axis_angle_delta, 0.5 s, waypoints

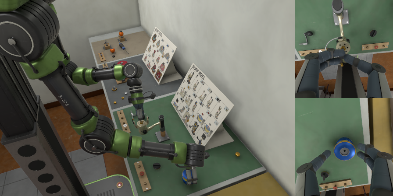R 477 -288 832, 1 0 -100, -17 -98 0, 66, tips 0 -42 146, 12 41 147, -12 41 147. L 359 -7 974, 0 0 -100, -20 -98 0, 1, tips 0 8 129, 12 -6 130, -12 -14 130. Base. Camera 217 -796 1725, 18 76 -62, 94 -31 -10

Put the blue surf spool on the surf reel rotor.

right position: 0.0 0.0 -0.2; gripper: 5.6; thumb: 0.0 0.5 0.0; index: 0.0 -0.5 0.0; middle: 0.0 -0.5 0.0
left position: 0.0 0.0 -1.5; gripper: 0.0; thumb: 0.0 -0.4 -0.2; index: 0.0 -0.2 0.1; middle: 0.0 0.6 -0.3
base: 0.0 0.0 0.0
